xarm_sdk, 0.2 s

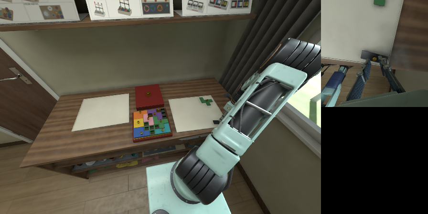R 352 -419 66, 1 -1 -100, 36 -93 1, 29. Base. Camera -4 121 734, 63 -12 -77, -18 -98 0
arm.set_servo_cartesian([351.8, -418.8, 65.6, 179.5, -0.1, 21.2])
arm.set_gripper_position(179)
base.move(0.0, 0.0, 0.0)

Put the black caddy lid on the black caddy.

arm.set_servo_cartesian([352.0, -417.8, 49.6, 179.5, -0.1, 21.2])
